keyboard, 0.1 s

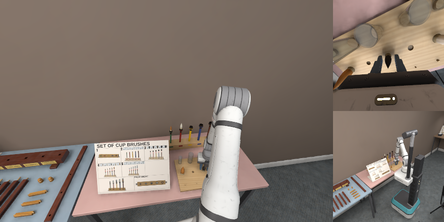R 248 780 481, 0 100 -1, 99 0 -17, 35. Base. Camera 819, 0 56 83, 100 0 0

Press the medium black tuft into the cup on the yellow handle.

-
